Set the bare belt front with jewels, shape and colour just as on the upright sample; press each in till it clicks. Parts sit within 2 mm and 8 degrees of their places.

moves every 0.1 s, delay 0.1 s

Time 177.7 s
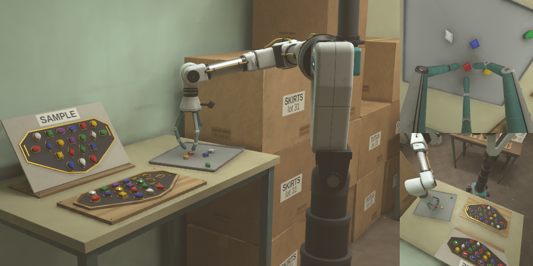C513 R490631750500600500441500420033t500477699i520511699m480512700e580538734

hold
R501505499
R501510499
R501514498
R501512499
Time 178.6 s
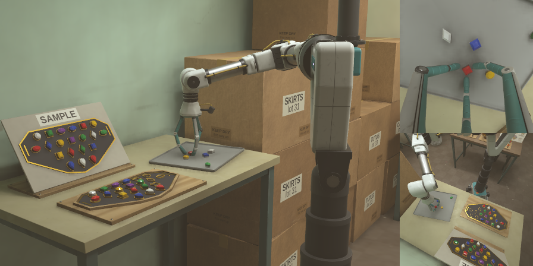C513 R490636750500600500441500419033t500477699i520511699m480512700e579539734

hold
Rt500501501i498499501m503498500
Rt500507501i493496501m508495500
Rt500511500i490494500m510494500
Rt500503499i496498499m503498499
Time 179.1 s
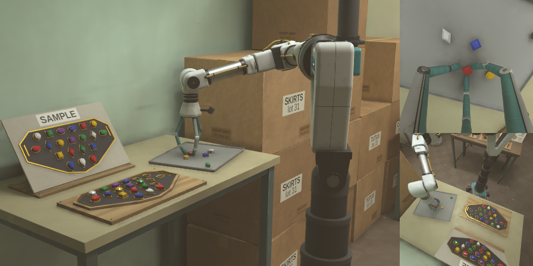C513 R490636750500600500441500419023t500481700i516509700m485509700e579539734

Rt500506497i491495496m508495496
Rt500507497i491494496m509494496
Rm509495497
hold
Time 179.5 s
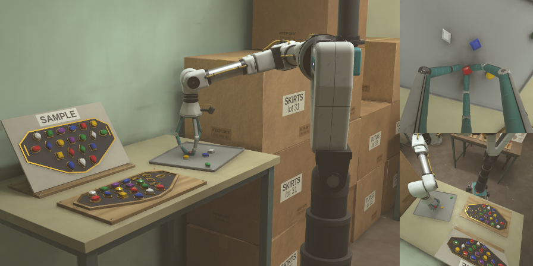C513 R490636750500600500441500419019t500483699i513508699m487508699e579539734

hold
R500485498500499500500
R499472494500498500500
R492466481500495501500e498491501
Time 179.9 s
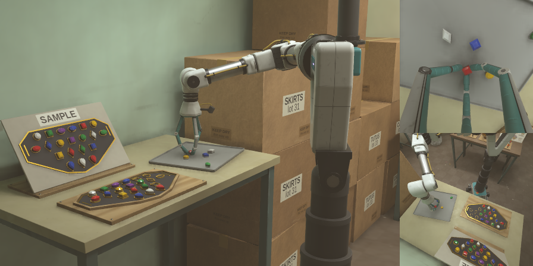C513 R490634750500600500441500419019t500483699i514508699m487508699e579539734

R483469464500491500500
R473478445500489500500
R466487431500488499500
R462494423500487500500
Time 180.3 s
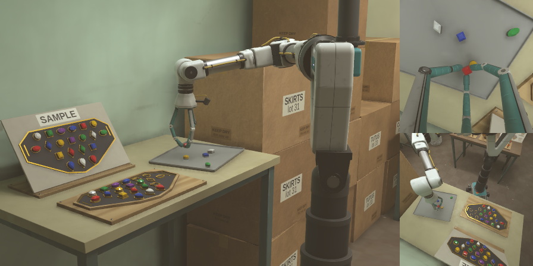C513 R484625738500600500449500414019t500483699i514508699m487508699e577537734

R461497420500487500500
R461498419499487500500
R461498419499487500500m508494497e448507483
R461498419499487500500e447505480
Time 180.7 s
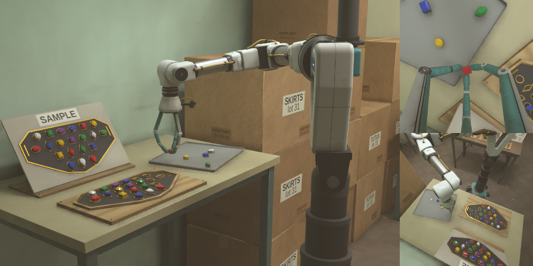C513 R471625712500600500462500407019t500483699i514508699m487508699e563539731

R461498419500487501500e445505476
R461499420500487501500e444505472
R462499421500487501500
R466502428500488500500
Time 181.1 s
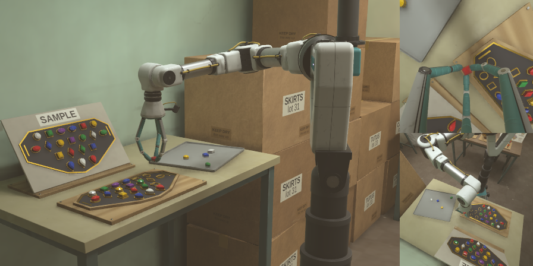C513 R457625686500600500476500403019t500483699i513508699m487508699e544540723

R471506437500488500500
R479512453500489500500
R486516469499491501500
R493513483499494501500
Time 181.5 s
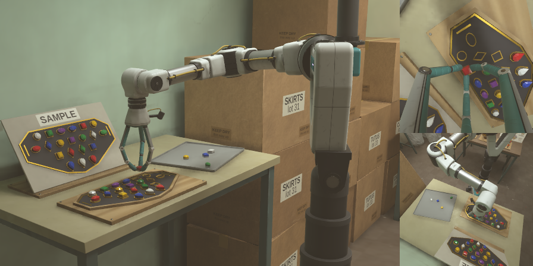C513 R448627667501600500489500401019t500483699i513508699m487508699e528543712

hold
hold
hold
hold
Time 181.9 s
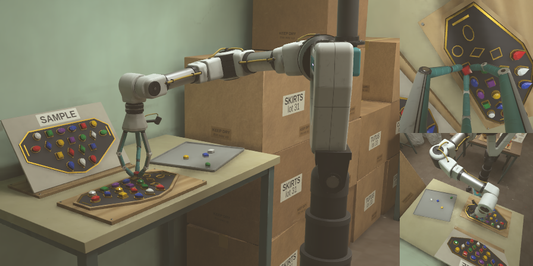C513 R446630664500600499493499400019t500483699i513508699m487508699e526545710

hold
R501502499501501500500
R501505499
R501508499
R500507499
hold
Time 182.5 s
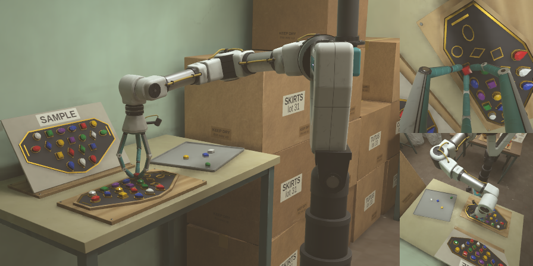C513 R447632664500600500493500400019t500483699i513508699m487508699e526546710

hold
R501500499
hold
hold
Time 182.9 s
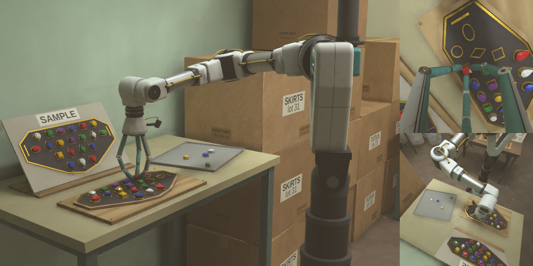C513 R446633664500600500492500400018t500483699i513508699m487507699e525546709

Rt500503499i497497499m504497499
R501499500t500501500i499500500m500500501
Rt500499500i501501500m499501500
R501497499t500499500i501501500m498501500
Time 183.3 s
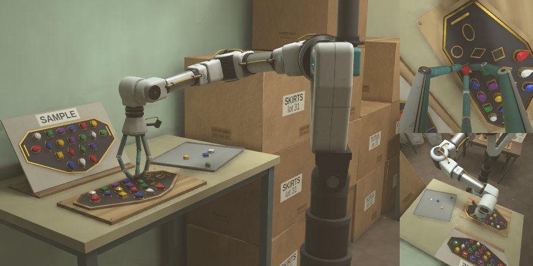C513 R446633664500600500492500400020t500482699i514508700m487508699e526546710

R501492499t500498500i502501500m498501500
R502486499t500497500i502501500m498501500
R508484501t500496500i505503500m495503500
R514488503
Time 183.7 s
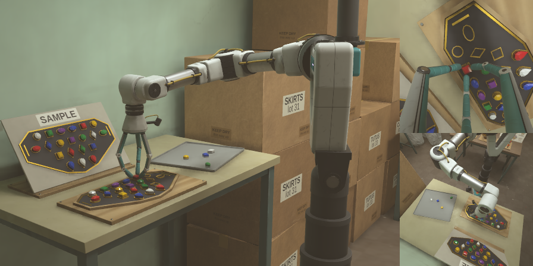C513 R447631664500600500492500400026t500479699i516509700m484509699e526546710

R517493505
R516498505
R511505503
R506510501e503501502
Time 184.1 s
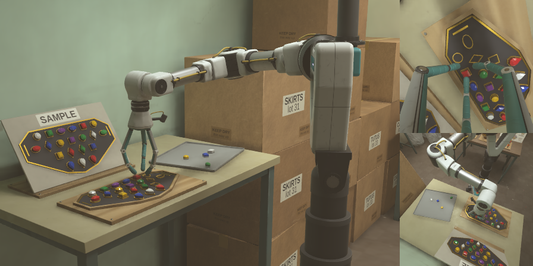C513 R451629666499600500492500400033t500477699i520512700m480511699e529545713

R503512500
R502512499m499500501
Rm498501502
R503510500m497502503
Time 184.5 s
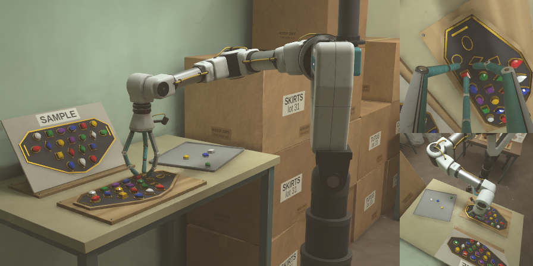C513 R452631666498600500493500400031t500477699i520512700m482510697e530545714

Rm496503504
Rm495503505
Rm495504505
Rm494504505
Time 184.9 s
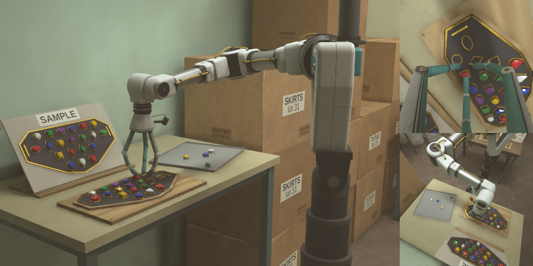C513 R451631666498600500492499400032t500477699i520512700m482510697e530545714

R504503502501501498500m494504505
R506492505501503498500m493504506
R512484514501505498500m493504505
R521481528500508498500
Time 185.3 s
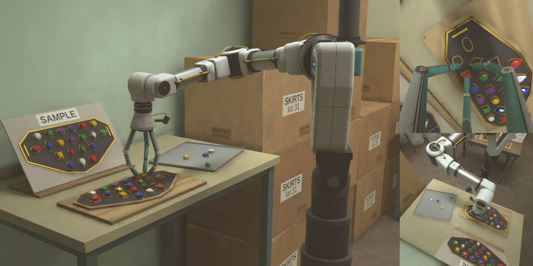C513 R453630667499600500491500400035t500477699i520512700m478514701e531544714

R531482543500511499500m501499499
R540488555500512499500m504498497
R545493563500513500500m504497497
R547497567500513500500e563491529
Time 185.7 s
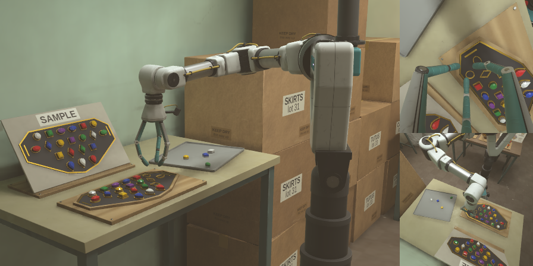C513 R462625682500600500479500402035t500477699i520512700m478513701e542542722

R548498568500513500500e563489525
R549498569500513499500
R549498569500513499500
R549499569500513499500
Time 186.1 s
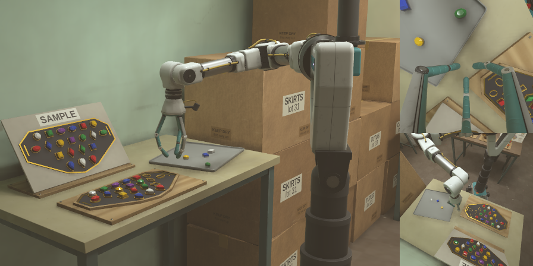C513 R478625705499600500465499406034t500477699i520512700m480511700e563539731

R548499568501512500500
R548499568501512500500
R546500565501512500500
R542504558500513500500
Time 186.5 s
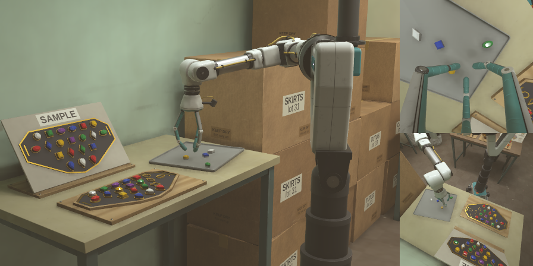C513 R493625727499600500452499412034t500477699i520512700m480511700e582536734

R533510546500512500500
R523516531501510500500
R514516518501507499500
R507510509
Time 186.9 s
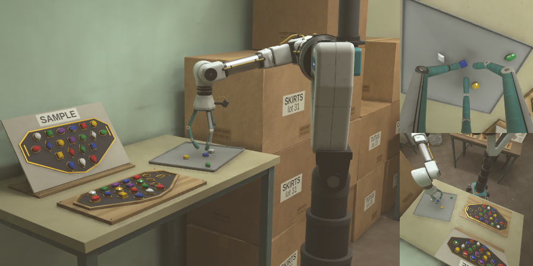C513 R504629742499600500441499419034t500477699i520512700m480511700e593534734

hold
R501500500500501500500
hold
hold
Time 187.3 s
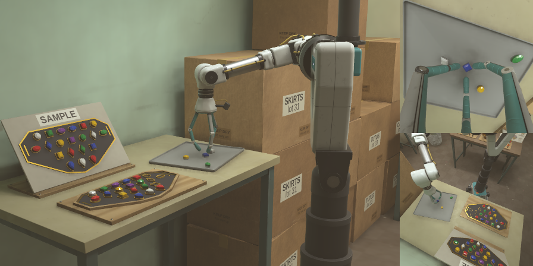C513 R505631744500600500439500421034t500477699i520512700m480511700e594534734

R501505498
R501511498
R501514498
R500512499
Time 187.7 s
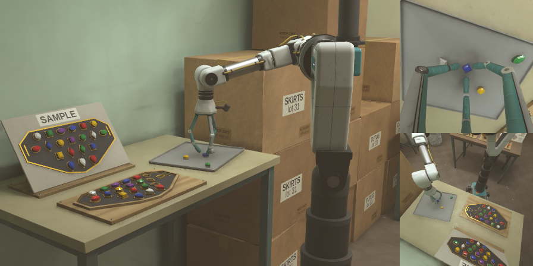C513 R505633744500600500439500421034t500477699i520512700m480511700e593535734

R500508499
R501503499
hold
hold
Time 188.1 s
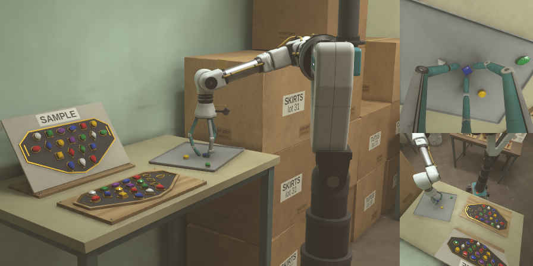C513 R505636744500600500439500421034t500477699i520512700m480511700e592535734

Rt500502500i497498500m503499500
Rt500508500i492496500m508496500
Rt500511500i489494500m511494500
Rt500501500i498499499m502499499
Rt500504498i493496497m507496497
